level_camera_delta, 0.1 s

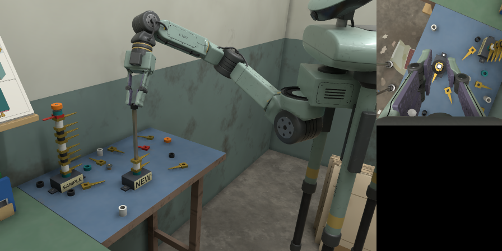R -157 312 938, -11 87 -48, -97 0 23, 22. Base. Camera 608, 1 39 92, 100 -3 0

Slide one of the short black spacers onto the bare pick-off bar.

R500504500500500500491 B500500500
